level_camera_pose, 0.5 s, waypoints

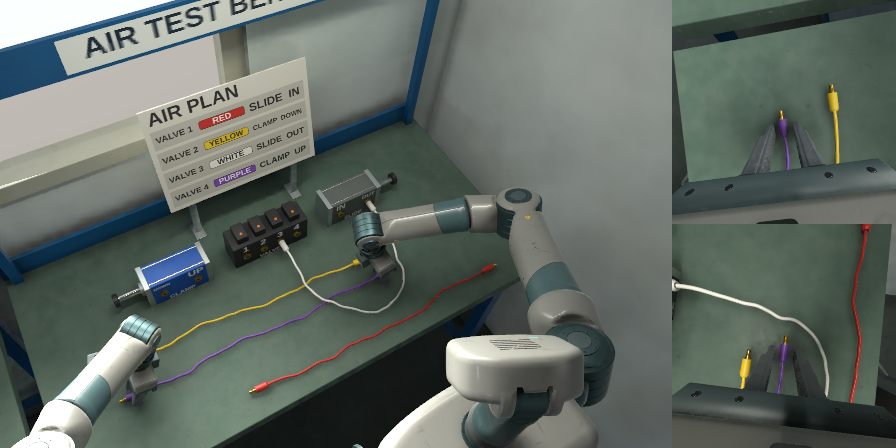R 195 1359 783, 23 97 12, 50 -1 -87, 34. L -395 1360 445, -23 97 -13, -49 0 87, 34. Base. Camera 2235, 4 82 57, 100 -5 0
R549840446523597512550499413034 L401840361477597487451500587034 B500500500

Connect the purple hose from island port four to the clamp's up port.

R549839446522597513550500413000 L401839361477596487451499587000
